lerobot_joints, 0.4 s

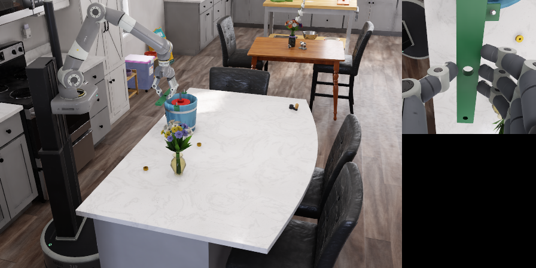R joints -35 25 -37 102 -2 68 -15, 583 52 308, 0 -1 -100, 98 -21 0, 28, tips 0 -28 175, 30 24 178, 0 24 178, -30 24 178. Torso joints 956. Base. Camera 918 -2247 1234, -5 89 -46, 100 5 -1
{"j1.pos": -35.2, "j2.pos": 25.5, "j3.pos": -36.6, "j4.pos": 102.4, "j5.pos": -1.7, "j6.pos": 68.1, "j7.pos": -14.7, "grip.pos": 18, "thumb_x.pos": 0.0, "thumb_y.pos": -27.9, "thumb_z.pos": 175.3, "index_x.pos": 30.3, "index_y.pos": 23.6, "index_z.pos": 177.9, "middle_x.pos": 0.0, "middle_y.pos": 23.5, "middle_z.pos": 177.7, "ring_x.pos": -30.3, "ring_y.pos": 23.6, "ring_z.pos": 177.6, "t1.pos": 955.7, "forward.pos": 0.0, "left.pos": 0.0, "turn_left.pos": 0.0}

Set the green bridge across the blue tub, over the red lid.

{"j1.pos": -36.5, "j2.pos": 33.9, "j3.pos": -32.7, "j4.pos": 88.5, "j5.pos": -1.0, "j6.pos": 74.6, "j7.pos": -10.9, "grip.pos": 9, "thumb_x.pos": 0.0, "thumb_y.pos": -5.3, "thumb_z.pos": 166.8, "index_x.pos": 30.3, "index_y.pos": 11.3, "index_z.pos": 174.1, "middle_x.pos": 0.0, "middle_y.pos": 11.0, "middle_z.pos": 174.0, "ring_x.pos": -30.3, "ring_y.pos": 13.5, "ring_z.pos": 174.5, "t1.pos": 955.2, "forward.pos": 0.0, "left.pos": 0.0, "turn_left.pos": 0.0}
